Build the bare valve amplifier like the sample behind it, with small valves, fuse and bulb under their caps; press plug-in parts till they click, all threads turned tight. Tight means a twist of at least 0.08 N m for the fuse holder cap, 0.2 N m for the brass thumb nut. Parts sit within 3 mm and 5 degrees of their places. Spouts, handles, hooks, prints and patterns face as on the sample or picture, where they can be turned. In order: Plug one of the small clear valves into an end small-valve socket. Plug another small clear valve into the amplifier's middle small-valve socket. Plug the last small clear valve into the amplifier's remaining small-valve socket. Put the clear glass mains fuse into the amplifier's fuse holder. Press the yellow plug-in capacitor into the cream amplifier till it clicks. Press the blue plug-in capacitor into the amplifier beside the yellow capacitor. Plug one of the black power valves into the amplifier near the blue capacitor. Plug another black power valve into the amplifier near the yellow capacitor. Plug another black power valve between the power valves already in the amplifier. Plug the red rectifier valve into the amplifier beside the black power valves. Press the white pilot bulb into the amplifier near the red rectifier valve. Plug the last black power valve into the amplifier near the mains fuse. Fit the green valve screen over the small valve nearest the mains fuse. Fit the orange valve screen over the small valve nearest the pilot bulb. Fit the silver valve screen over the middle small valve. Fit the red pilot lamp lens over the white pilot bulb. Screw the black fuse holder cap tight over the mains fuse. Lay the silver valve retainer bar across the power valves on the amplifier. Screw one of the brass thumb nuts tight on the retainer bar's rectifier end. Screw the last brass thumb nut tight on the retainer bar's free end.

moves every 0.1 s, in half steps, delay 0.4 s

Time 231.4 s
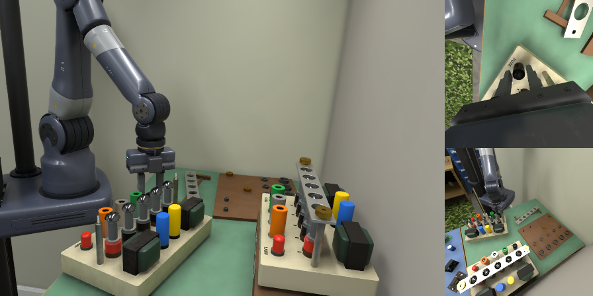C517 R464598444500600500585500553032e413475468

hold
R500498500500500500494
hold
R500500500500500500494
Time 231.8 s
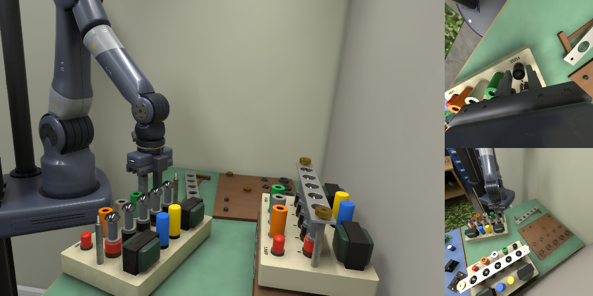C517 R464598444500600500560500580032e413475468

hold
R500500500500500500494
hold
R500500500500524500500
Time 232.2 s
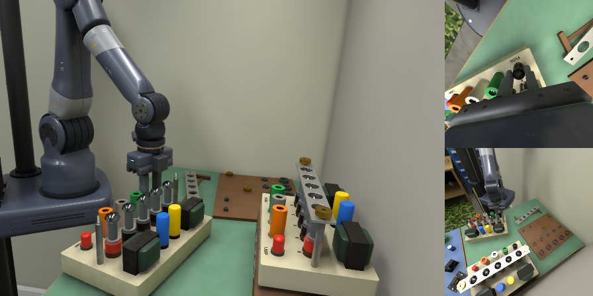C517 R464598444500600500560500580026e413475468

R500500500500566500500
R500500500500594500500
R500500500500604500500
R500500500500604500500
R500500500500602500500
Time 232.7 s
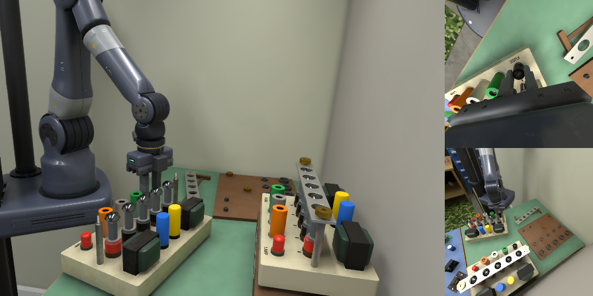C517 R464598444500600500565500576024e413475468

R500500500500604500500
R500500500500604500500
R500500500500602500500
R500500500500604500500
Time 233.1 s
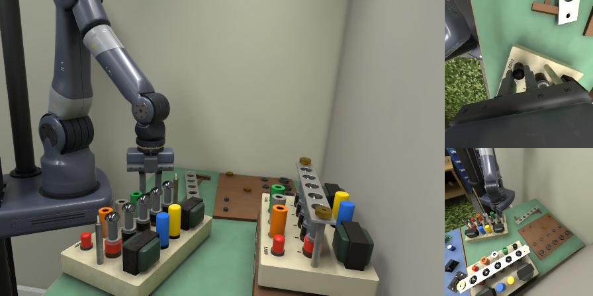C517 R464598444500600500599500511024e413475468

R502500500500604498500
R502500500500602498500
R502500500500604498500
R502500500500604498500
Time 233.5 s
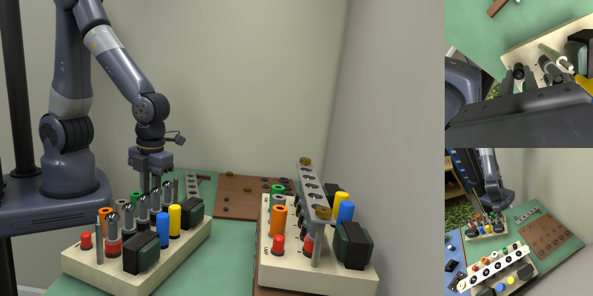C517 R464598444500600500578500437024e413475468

R502500500500604498500
R502500500500604498500
R502500500500604498500
R502500500500606498500
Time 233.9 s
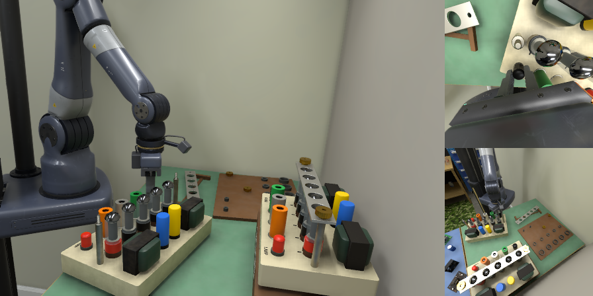C517 R464598444500600500511500401024e413475468

R500500500500604500500
R500500500500604500500
R500500500500604498500
R500500500500606500500
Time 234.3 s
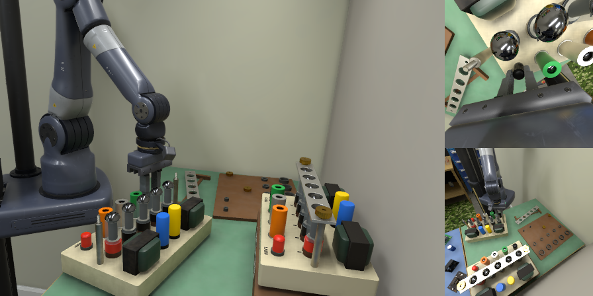C517 R464598444500600500437500422024e413475468

R500500500500604500500
R500500500500602500500
R500500500500602500500
R500500500500606500500
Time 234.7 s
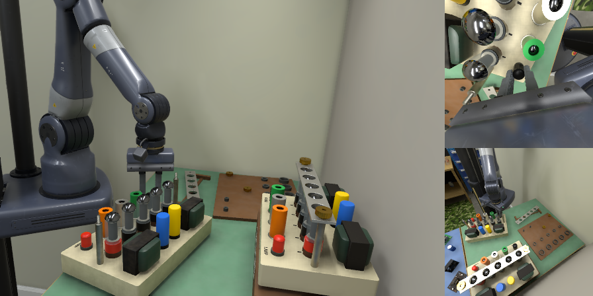C517 R464598444500600500401500489024e413475468

R500500500500606500500
R500500500500602500500
R500500500500604500500
R500500500500604500500
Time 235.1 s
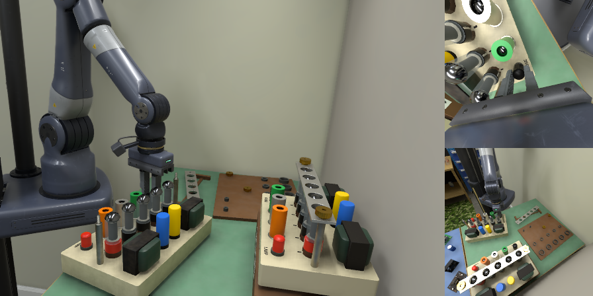C517 R464598444500600500422500562024e413475468

R500500500500580500500
R500500500500540500500
hold
hold
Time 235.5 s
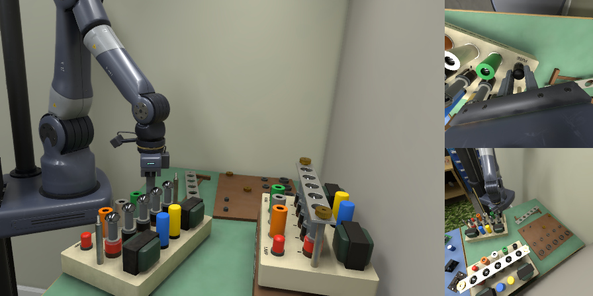C517 R464598444500600500490500599024e413475468

hold
hold
R500502500
hold
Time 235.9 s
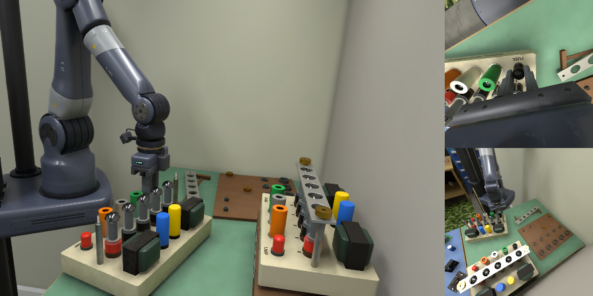C517 R464598444500600500526500596024e413475468

R502502500
hold
hold
R502502500500500500510
R502502500500500500508
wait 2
R500498500500476500500
R500498500500436500500
R500500500500406500500
